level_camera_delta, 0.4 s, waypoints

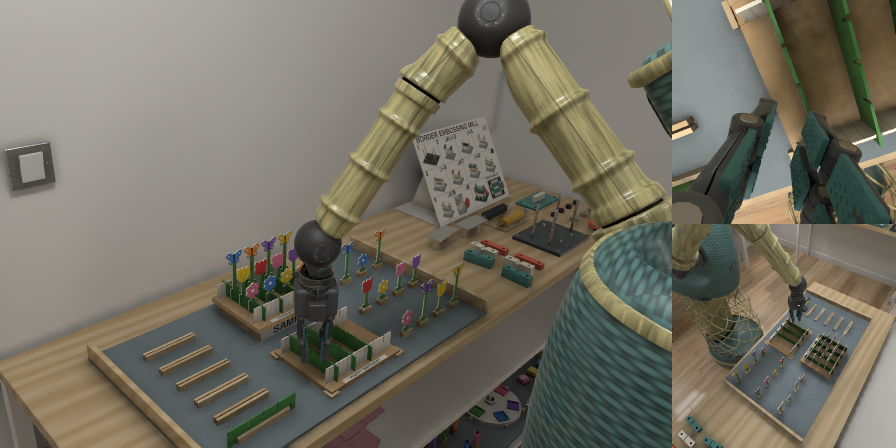R -7 742 1013, 0 100 0, 99 0 12, 24. Base. Camera 833, 2 42 91, 100 -5 0

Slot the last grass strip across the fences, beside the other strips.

R463500440500551501500 B500500500
